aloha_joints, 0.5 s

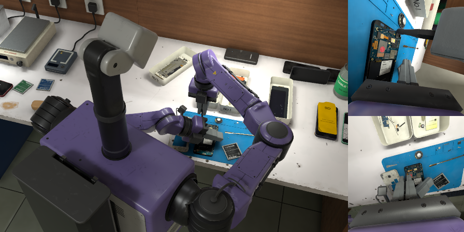R joints 84 8 94 77 47 112 14, 506 44 92, 0 0 -100, 31 -95 0, 7. L joints 21 31 127 117 10 49 87, 481 -43 33, 57 -67 -47, 23 -41 88, 0. Torso joints 614. Base. Camera -346 -445 1165, 54 39 -75, 58 -81 0
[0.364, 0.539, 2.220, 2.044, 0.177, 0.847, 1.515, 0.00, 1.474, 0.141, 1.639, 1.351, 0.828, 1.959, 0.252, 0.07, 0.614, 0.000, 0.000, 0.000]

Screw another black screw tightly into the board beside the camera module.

[0.365, 0.539, 2.220, 2.044, 0.178, 0.847, 1.515, 0.00, 1.354, 0.126, 1.787, 1.352, 0.604, 2.102, 1.451, 0.00, 0.614, 0.000, 0.000, 0.000]
